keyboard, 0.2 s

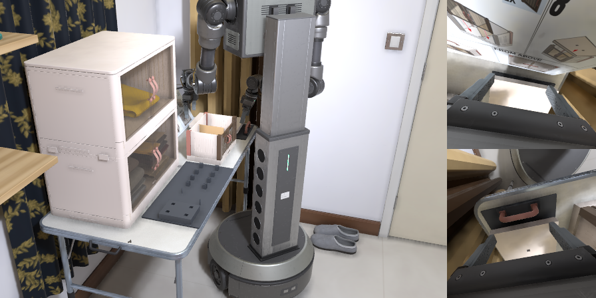R 128 918 2258, -23 97 6, -27 0 -96, 110. L -168 917 2323, 1 100 4, 27 -4 96, 107. Base. Camera 1006, 1 44 90, 100 -2 0

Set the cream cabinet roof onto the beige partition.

R> d1 f7 s1 L> f7
